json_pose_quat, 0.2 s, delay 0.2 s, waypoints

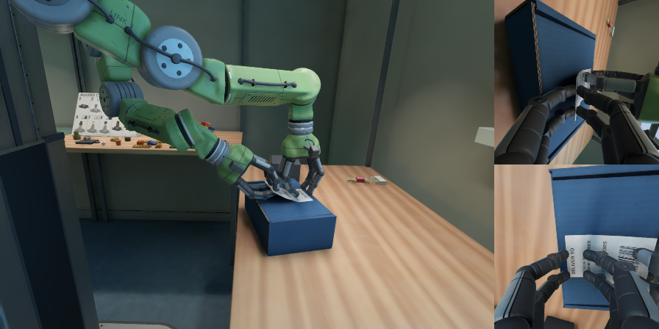R 570 90 101, 8 2 -100, -97 -23 -8, 20, tips 19 -19 147, 18 17 146, -18 18 146, -18 -18 146. L 489 60 116, 78 22 -58, 57 14 81, 0, tips 18 6 146, 18 -6 147, -18 -7 146, -18 6 146. Base. Camera 433 -553 367, 0 95 -30, 100 1 2
{"right": {"position": [0.570, 0.090, 0.101], "rotation": [0.032, -0.785, 0.618, -0.025], "gripper": 0.020, "thumb": [0.019, -0.019, 0.147], "index": [0.018, 0.017, 0.146], "middle": [-0.018, 0.018, 0.146], "ring": [-0.018, -0.018, 0.146]}, "left": {"position": [0.489, 0.060, 0.116], "rotation": [0.272, 0.543, 0.705, 0.366], "gripper": 0.000, "thumb": [0.018, 0.006, 0.146], "index": [0.018, -0.006, 0.147], "middle": [-0.018, -0.007, 0.146], "ring": [-0.018, 0.006, 0.146]}, "base": [0.000, 0.000, 0.000]}

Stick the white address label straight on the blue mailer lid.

{"right": {"position": [0.570, 0.090, 0.097], "rotation": [0.033, -0.785, 0.618, -0.024], "gripper": 0.021, "thumb": [0.019, -0.020, 0.147], "index": [0.018, 0.018, 0.147], "middle": [-0.018, 0.018, 0.147]}, "left": {"position": [0.486, 0.058, 0.120], "rotation": [0.271, 0.543, 0.705, 0.365], "gripper": 0.004, "thumb": [0.018, 0.010, 0.146], "index": [0.018, -0.012, 0.147], "middle": [-0.018, -0.013, 0.146], "ring": [-0.018, 0.011, 0.146]}, "base": [0.000, -0.001, 0.000]}
